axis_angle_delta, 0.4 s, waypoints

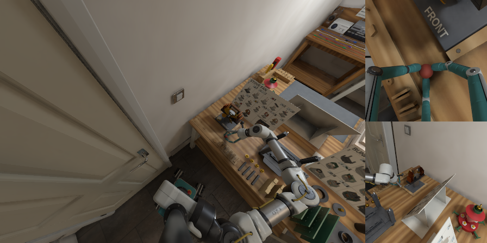R 619 -78 19, -6 48 -88, 9 -87 -48, 23, tips 0 -18 199, 15 9 199, -16 9 199. Base. Camera 109 27 994, 39 26 -88, 54 -84 -1

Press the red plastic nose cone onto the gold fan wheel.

position: 0.0 0.1 1.0; gripper: 0.8; thumb: 0.0 0.8 -0.3; index: -1.1 -0.6 -0.4; middle: 1.2 -0.7 -0.4
